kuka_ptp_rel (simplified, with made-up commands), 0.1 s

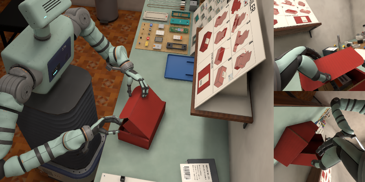R joints 13 64 -28 132 5 -2 -34, 454 -150 917, 96 25 -9, -24 97 8, 23, tips 13 21 104, 17 57 105, 3 57 105. L joints 35 16 -24 133 40 -92 83, 477 6 965, 28 -61 -74, -93 2 -37, 55, tips 14 -6 105, 18 -73 105, 3 -74 106. Torso joints 194. Base. Camera 771 -734 1935, -24 60 -76, 93 36 -1

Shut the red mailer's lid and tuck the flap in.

R: PTP_REL {A1 -2.73, A2 1.10, A3 3.23, A4 0.07, A5 1.99, A6 1.94, A7 2.08}
R: GRIP(24.3)
L: PTP_REL {A1 -0.48, A2 0.20, A3 -0.15, A4 -1.30, A5 -0.70, A6 2.16, A7 -0.73}
L: GRIP(54.5)
